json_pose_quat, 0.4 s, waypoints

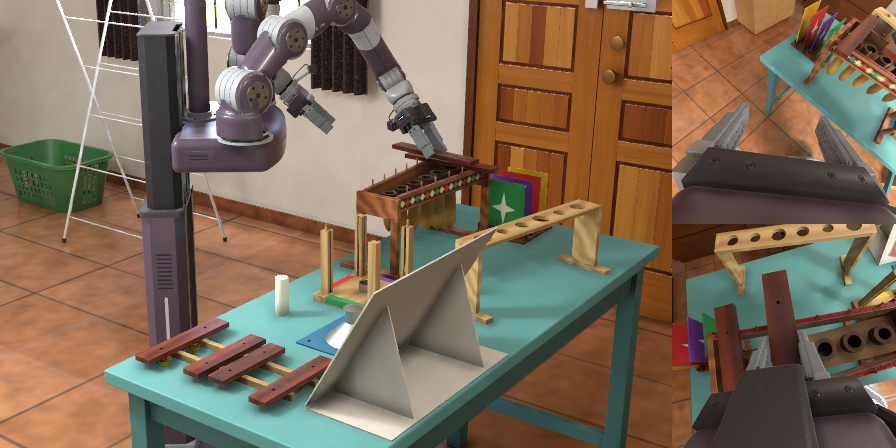R 523 -19 263, 46 -49 -74, -71 -71 3, 39. L 267 298 259, 75 -9 -65, -9 -100 4, 94. Base. Camera 181 -2515 926, 4 95 -32, 100 -4 0
{"right": {"position": [0.523, -0.019, 0.263], "rotation": [0.152, 0.863, -0.351, 0.330], "gripper": 0.039}, "left": {"position": [0.267, 0.298, 0.259], "rotation": [0.036, 0.908, -0.035, 0.415], "gripper": 0.094}, "base": [0.000, 0.000, 0.000]}

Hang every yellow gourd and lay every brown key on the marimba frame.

{"right": {"position": [0.546, 0.022, 0.246], "rotation": [0.133, 0.877, -0.311, 0.342], "gripper": 0.030}, "left": {"rotation": [0.036, 0.908, -0.035, 0.416]}}
